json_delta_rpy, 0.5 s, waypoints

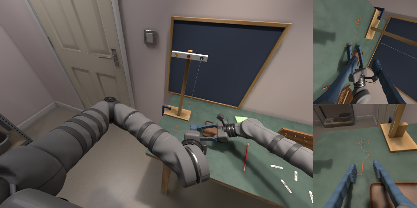R 565 -91 22, 10 80 -59, 99 -7 7, 46. L 447 -50 170, 81 -11 -57, 58 13 80, 40. Camera 100 22 633, 71 19 -68, 26 -97 0

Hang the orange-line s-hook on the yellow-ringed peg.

{"right": {"position": {"x": -36.7, "y": 0.3, "z": -0.8}, "rotation": {"roll": 0.0, "pitch": 0.0, "yaw": -1.4}}, "left": {"position": {"x": -52.8, "y": -12.8, "z": -67.0}, "rotation": {"roll": 31.3, "pitch": 9.8, "yaw": -24.0}}}
